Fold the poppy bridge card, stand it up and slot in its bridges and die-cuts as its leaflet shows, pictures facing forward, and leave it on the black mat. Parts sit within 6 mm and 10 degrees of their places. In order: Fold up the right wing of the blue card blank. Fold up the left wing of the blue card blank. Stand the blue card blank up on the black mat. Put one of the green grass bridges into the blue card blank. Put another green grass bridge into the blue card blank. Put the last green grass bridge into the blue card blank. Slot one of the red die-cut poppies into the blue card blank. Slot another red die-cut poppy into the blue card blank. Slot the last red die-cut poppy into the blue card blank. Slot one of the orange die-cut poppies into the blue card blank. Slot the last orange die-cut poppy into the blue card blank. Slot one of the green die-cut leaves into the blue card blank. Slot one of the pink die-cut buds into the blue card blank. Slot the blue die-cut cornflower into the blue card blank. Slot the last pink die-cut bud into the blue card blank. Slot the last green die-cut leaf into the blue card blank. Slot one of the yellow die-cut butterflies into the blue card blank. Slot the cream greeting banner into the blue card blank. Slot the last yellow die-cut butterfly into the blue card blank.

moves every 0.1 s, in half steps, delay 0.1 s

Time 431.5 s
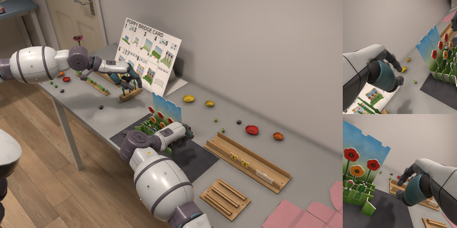C540 R506710455537588530573453549000t524560649i530596655m509555593e517690325 L448693532536593507408537484000t524440649i530404655m508446593e294654497

R608512476497498500500e513488432
R608512476496498499500e513488437
R608514476e509488442
R605516477498498499500e507492445
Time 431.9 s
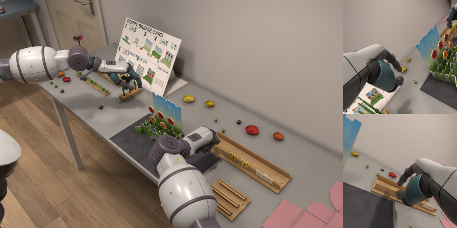C540 R530713450537589527573454551000t524560649i530596655m509555593e520687311 L447693532536593507408537484000t524440649i530404655m508446593e294654497

R594520478e504496455
R574524481e501502466
R543516490
hold
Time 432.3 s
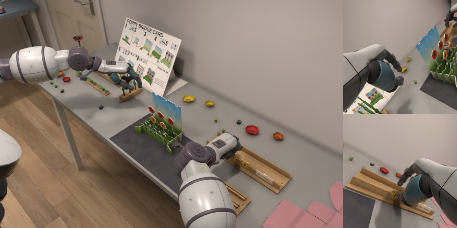C540 R549717445537589527572455552000t524560649i530597655m509555593e521686301 L448693532536593507408537484000t524440649i530404655m508446593e294654497

hold
hold
Ri500506500
hold
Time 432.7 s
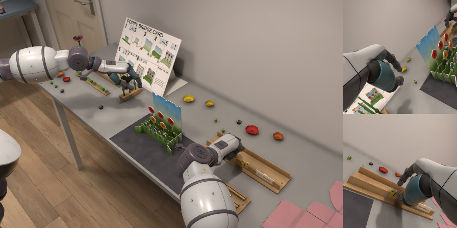C540 R549717445537589527572454552000t524560649i530597655m509555593e521686301 L447693532536593507408537484000t524440649i530404655m508446593e294654497

hold
hold
hold
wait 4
R503516500
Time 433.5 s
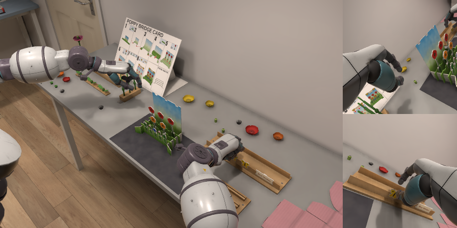C540 R549717445537589527572454552000t524559649i530602654m509555593e521686301 L448693532536593507408537484000t524440649i530404655m508446593e294654497

R504534498
R503540500
R500534500
R500520500
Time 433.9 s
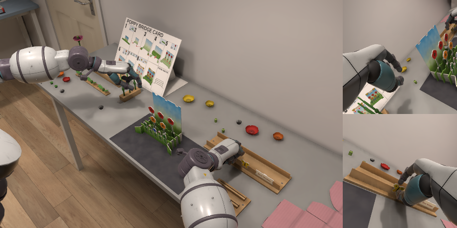C540 R549724445537589527572454552000t524559649i530602654m509555593e520690301 L448693532536593507408537484000t524440649i530404655m508446593e294654497

R500506500
hold
hold
Rt503511495i500495500
Ri501497501
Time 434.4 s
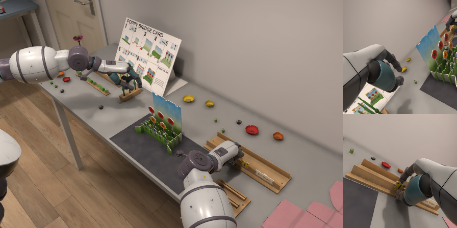C540 R549725445537589527572454552000t524560649i530602654m509555593e520691300 L448693532536593507408537484000t524440649i530404655m508446593e294654497

Rt503511495i501497501
Rt502511494i500497501
Rt502510493i500496500
Rt502510493i500495500
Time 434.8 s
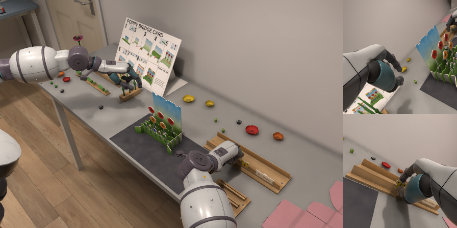C540 R549725444537589527572454552000t527573642i531597656m509555593e520691300 L447693532536593507408537484000t524440649i530404655m508446593e294654497

Rt502510493i500495500
Rt502510493
Rt502510493i499496500
Ri499495500
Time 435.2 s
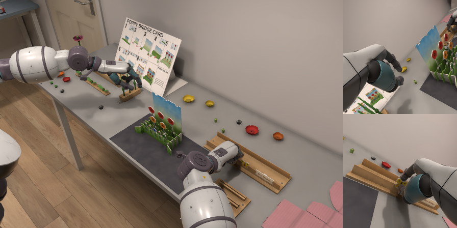C540 R549726444537589527572454552000t527575641i531594656m509555592e520691300 L447693532536593507408537484000t524440649i530404655m508446593e294654497

hold
hold
R503478500e506482499
R500454497e510470497
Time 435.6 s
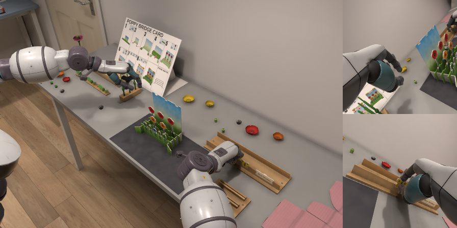C540 R549725444537589527572454552000t527575640i530594656m509555592e520691300 L447693532536593507408537484000t524440649i530404655m508446593e294654497

R496424495e511458498
R492404491e511452498
R492392491e511448498
R488394493e510448503
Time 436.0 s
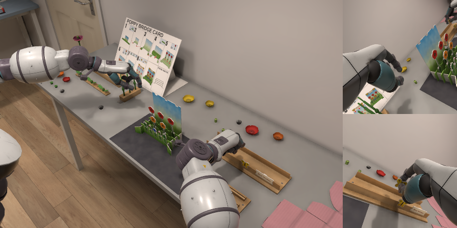C540 R548707443537589527572454552000t528577639i530595656m509555593e522683300 L448693532536593507408537484000t524440649i530404655m508446593e294654497

R476404505500500500500t502508495e509452514
R458418519e506460532
R438450539501500498500e501478551
R421476555502500497500e496492572
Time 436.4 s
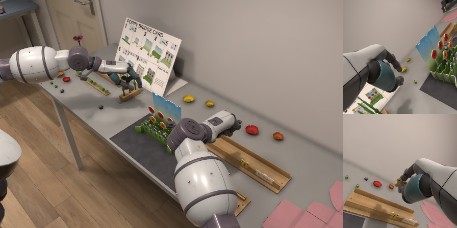C540 R539687447537588529572453552000t528578639i530595656m509555593e524672306 L448693532536593507408537484000t524440649i530404655m508446593e294654497

R413490562502500494500e493500580
R412492564502498494500e489498584
R413492562502498497500e485498586
R414490561502500497500e481498588
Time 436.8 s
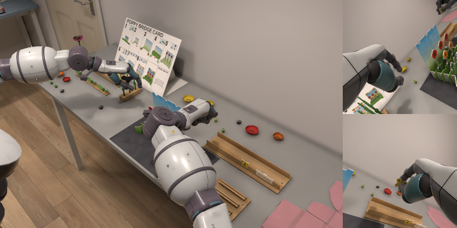C540 R522685459540587530570450552000t528578639i530595656m509555593e522672320 L448693532536593507408537484000t524440649i530404655m508446593e294655497

R413492559502500497500e477498588
R411492561504500495500e473496590
R413492562502498494500e468494589
R413492562501498496500e465496586
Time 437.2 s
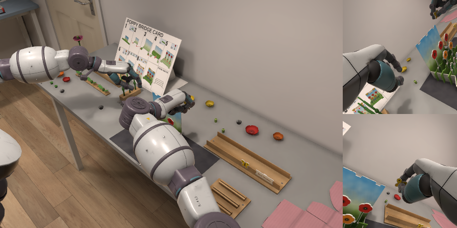C540 R504683473542585532568447550000t528578639i530595656m509555593e518671339 L448693532536593507408537484000t524440649i530404655m508446593e294655497

R413490562502500497500e460492590
R411492561504500495500e457492588
R415494563504498495500e452492584
R421496565502498497500e450492580
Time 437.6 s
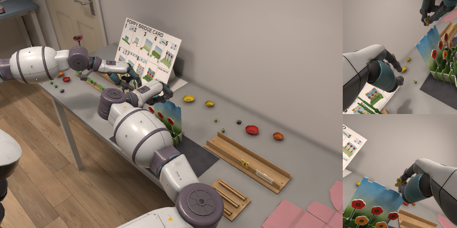C540 R485681487545583534566444550000t528578639i530595656m509555593e509670359 L448693532536593507408537484000t524440649i530404655m508446593e294655497

R443508565e455486566
R470520560501500498500e467472548
R490514537e485470524
R499506512
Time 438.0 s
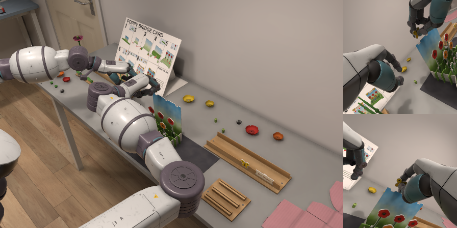C540 R475684501546582535565442550000t528578639i530595656m509555593e499664375 L447693532536593507408537484000t524440649i530404655m508446593e294654497

hold
hold
hold
hold
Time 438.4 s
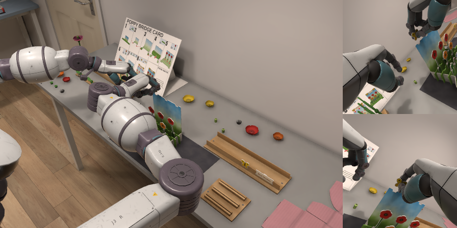C540 R475684501546582535565442550000t528578639i530595656m509555593e499664375 L448693532536593507408537484000t524440649i530404655m508446593e294654497

R501502498495496506500e508480493
R504506495491494516500e512464487
R505504494490494517500
R504504495490494517500
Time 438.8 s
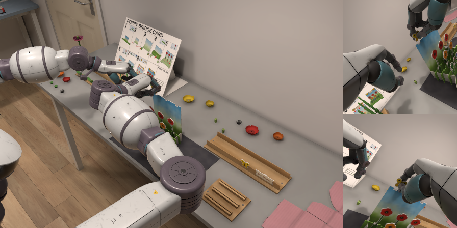C540 R475685500539586533567449554000t528578639i530596656m509555593e500660373 L448693532536593507408537484000t524440649i530404655m508446593e294655497

R501512498490496513500
R503514502494498508500e500500500
R505510506
R508506509
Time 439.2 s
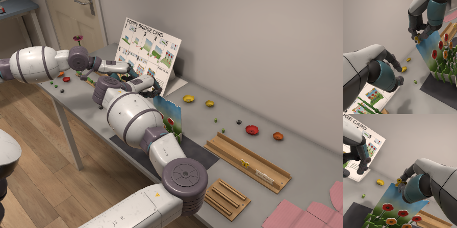C540 R475687500531591528570458558000t528578639i530596656m509555593e501661372 L448693532536593507408537484000t524440649i530404655m508446593e294654497

R505508504500500500500
R500514500
R498520499502500497500
R498522499505500494500
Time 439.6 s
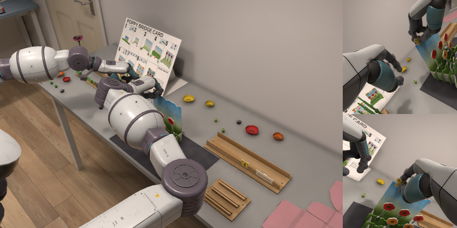C540 R476689501532590529570457558000t528578639i530596656m509555593e501662372 L448693532536593507408537484000t524440649i530404655m508446593e294654497

R498514499
hold
hold
Rt497490506i500506500
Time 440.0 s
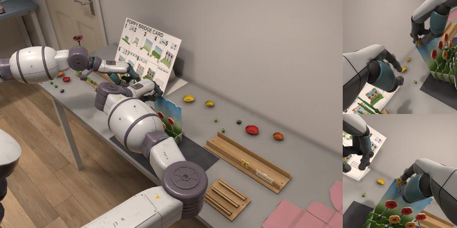C540 R476692501534589530568455557000t528579638i530596656m509555593e501664372 L448693532536593507408537484000t524440649i530404655m508446593e294654497

hold
Rt497489506i500507500
Rt497489506
Rt498489505i500502499
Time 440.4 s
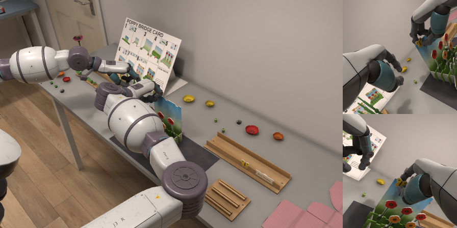C540 R476692501534589530568455557000t526569645i530603656m509555593e501664372 L448693532536593507408537484000t524440649i530404655m508446593e294654497

Ri500502499
Rt499496502i500501499
Ri500499500
hold
Ri499498500
hold
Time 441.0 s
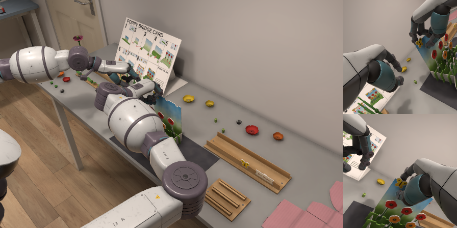C540 R476692501534589530568455557000t524559650i529602655m509555593e501664372 L448693532536593507408537484000t524440649i530404655m508446593e294654497

Ri500500499
R500498500i500500499
R501492498
R501484498
R501476498
R502470494e505478496
